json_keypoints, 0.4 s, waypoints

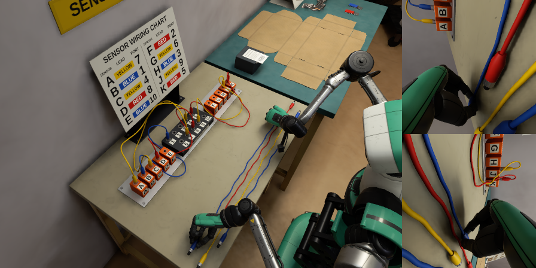R 513 -211 863, 0 -73 -68, 100 -1 1, 1, tips 11 34 125, 16 56 126, 7 45 63, -10 42 56, -22 41 51. L 513 440 862, 1 73 -68, -100 0 -1, 2, tips 15 -35 123, 16 -59 124, 7 -44 63, -10 -43 56, -22 -42 51. Base. Camera 346 692 1805, 33 -53 -78, -84 -55 2
{"right": {"points": [512.3, -123.5, 945.2, 502.3, -210.9, 862.9, 523.2, -211.1, 863.2], "thumb": [11.3, 34.3, 125.0], "index": [15.9, 55.7, 126.2], "middle": [6.7, 44.8, 63.3], "ring": [-10.2, 42.2, 56.0], "little": [-21.8, 41.5, 51.0]}, "left": {"points": [512.4, 352.7, 944.3, 502.4, 440.2, 862.1, 523.9, 440.2, 862.3], "thumb": [14.6, -35.1, 123.3], "index": [15.8, -58.8, 124.5], "middle": [6.9, -44.4, 62.6], "ring": [-10.0, -42.8, 56.1], "little": [-21.9, -41.9, 50.8]}, "base": [0.0, 0.0, 0.000]}

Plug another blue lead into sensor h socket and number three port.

{"right": {"points": [512.7, -124.2, 943.2, 502.8, -211.5, 860.9, 522.8, -211.7, 861.1], "thumb": [17.0, 60.2, 115.4], "index": [20.8, 31.2, 115.4], "middle": [6.7, 45.4, 62.6], "ring": [-10.1, 43.6, 55.3], "little": [-21.6, 42.1, 50.4]}, "left": {"points": [513.2, 353.2, 944.8, 503.1, 439.7, 861.7, 523.1, 440.0, 862.0], "thumb": [17.6, -58.2, 114.4], "index": [19.9, -36.6, 114.7], "middle": [6.9, -43.9, 63.0], "ring": [-10.1, -43.2, 56.0], "little": [-21.6, -41.9, 50.7]}, "base": [0.1, 0.0, 0.000]}
